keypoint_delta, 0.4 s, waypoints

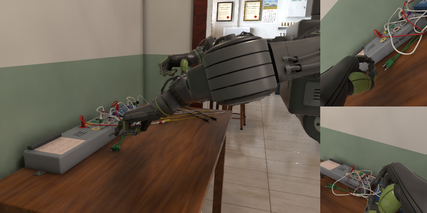R 31 133 1001, -41 81 -42, -91 -36 19, 15, tips 17 25 107, 17 66 108, 6 43 74, -10 40 66, -21 39 59. L -76 280 732, -24 97 7, 92 25 -31, 0, tips 33 -78 95, 29 -110 121, 5 -40 64, -10 -38 59, -22 -37 54. Base. Camera 333, 0 23 97, 100 -1 0

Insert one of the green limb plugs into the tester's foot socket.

R513501494489489488498492489t500502500i500501500m500500500r500500499l500499500 L500500500t500501500i500499501m500500500r500500500l501500500 B500500500
